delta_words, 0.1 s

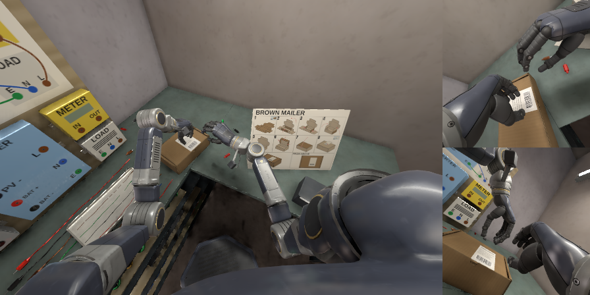R -66 508 465, -68 57 46, -48 -82 32, 30, tips 15 24 124, 21 69 125, 4 69 125, -13 70 122, -28 71 110. L -161 525 459, 0 100 1, -41 1 -91, 30, tips 15 -24 124, 21 -69 125, 4 -70 125, -12 -70 122, -28 -72 109. Base. Head -17 52. Camera 669, 0 79 61, 100 0 0

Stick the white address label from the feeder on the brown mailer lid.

R right 0 close 1t500500500i500500500m500500500r500500500l500500500 L left 30 up 21 near 32 tipaway 0 close 1t500500500i500501500m500501499l500500500 B500500500
